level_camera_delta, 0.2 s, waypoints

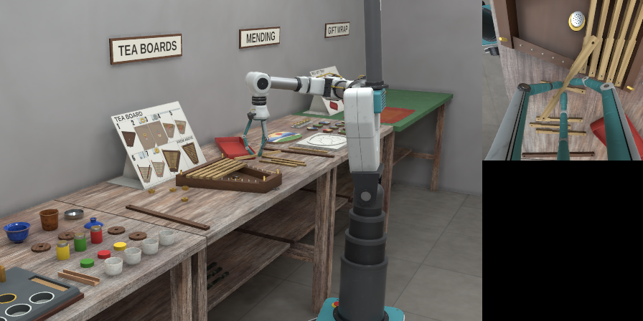R 75 598 2320, 0 100 0, -56 0 83, 21, tips 0 -6 199, 18 14 200, -17 14 200. Base. Camera 687, 0 26 97, 100 -1 0

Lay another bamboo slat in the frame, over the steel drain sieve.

R465501456500476500485t500506498i500496500m500496500 B500501500
